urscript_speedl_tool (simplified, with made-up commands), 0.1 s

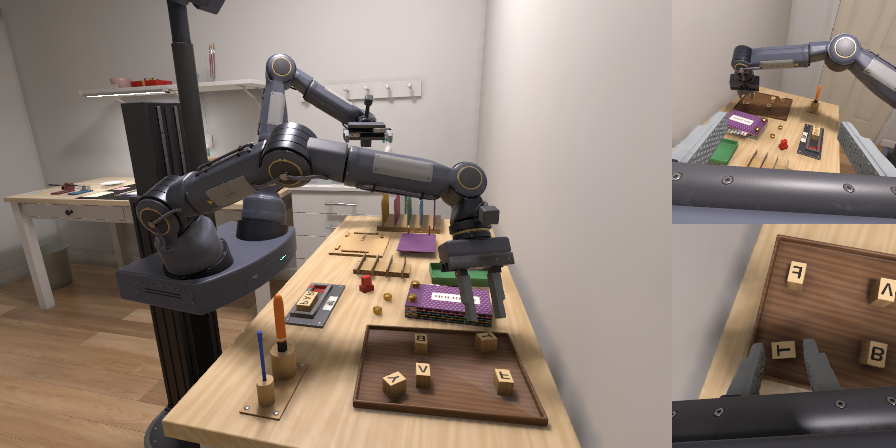R 234 324 562, 6 86 -51, -99 -1 -12, 38. L 89 70 1095, -1 16 -99, -100 -4 0, 110. Base. Camera 1172, -1 28 96, 100 4 0

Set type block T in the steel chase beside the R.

right: speedl(in_tool([-0.010, 0.005, 0.003, -0.01, -0.01, 0.05]), a=5)
right: rq_move(166)
left: speedl(in_tool([0.000, 0.000, 0.000, 0.00, 0.00, 0.00]), a=5)
left: rq_move(0)
set_base([0.000, 0.000, 0.00])
